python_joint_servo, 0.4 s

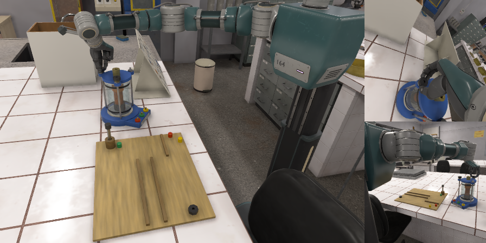R joints 82 50 -81 49 52 -109 120, 562 -540 222, 0 -1 -100, -59 -81 1, 20, tips 13 29 124, 24 64 125, 6 64 125, -10 43 56, -22 42 51. Torso joints 814. Base. Camera 785 510 644, -43 -72 -55, -87 49 4
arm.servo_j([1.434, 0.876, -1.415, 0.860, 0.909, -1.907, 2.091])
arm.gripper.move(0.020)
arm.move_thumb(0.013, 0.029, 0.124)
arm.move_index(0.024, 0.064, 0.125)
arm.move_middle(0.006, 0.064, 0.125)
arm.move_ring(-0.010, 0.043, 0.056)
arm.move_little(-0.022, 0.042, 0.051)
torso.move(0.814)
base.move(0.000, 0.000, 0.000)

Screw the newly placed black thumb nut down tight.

arm.servo_j([1.436, 0.871, -1.414, 0.848, 0.909, -1.907, 2.085])
arm.gripper.move(0.023)
arm.move_thumb(0.014, 0.027, 0.124)
arm.move_index(0.024, 0.065, 0.125)
arm.move_middle(0.007, 0.065, 0.125)
